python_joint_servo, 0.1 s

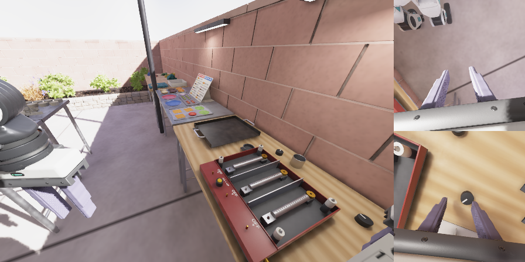R joints 92 112 -97 126 -93 86 70, 249 -479 930, 0 0 -100, -82 -57 -1, 56. L joints 115 68 -93 128 -71 99 -118, 330 270 1065, 0 0 -100, 0 100 0, 47. Torso joints 388. Base. Camera 159 -3 1380, 85 -3 -52, -3 -100 0
right.servo_j([1.611, 1.954, -1.689, 2.205, -1.629, 1.509, 1.218])
right.gripper.move(0.056)
left.servo_j([2.000, 1.183, -1.629, 2.239, -1.234, 1.734, -2.062])
left.gripper.move(0.047)
torso.move(0.388)
base.move(0.000, 0.000, 0.000)

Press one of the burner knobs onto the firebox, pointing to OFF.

right.servo_j([1.610, 2.015, -1.726, 2.202, -1.658, 1.483, 1.155])
left.servo_j([1.998, 1.183, -1.631, 2.240, -1.238, 1.732, -2.061])
torso.move(0.389)
